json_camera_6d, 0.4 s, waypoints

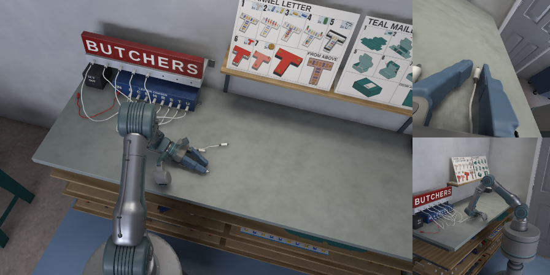R -11 133 1409, 84 53 13, -30 66 -69, 19. Base. Camera 1255, 7 -57 -82
{"arm": {"position": [-0.011, 0.133, 1.409], "rotation": [0.450, -0.539, -0.712, -0.303, 0.658, -0.689], "gripper": 0.019}, "base": [0.000, 0.000, 0.000]}

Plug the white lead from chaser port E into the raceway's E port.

{"arm": {"position": [-0.011, 0.135, 1.412], "rotation": [0.456, -0.542, -0.706, -0.300, 0.653, -0.696], "gripper": 0.000}, "base": [0.000, 0.000, 0.000]}
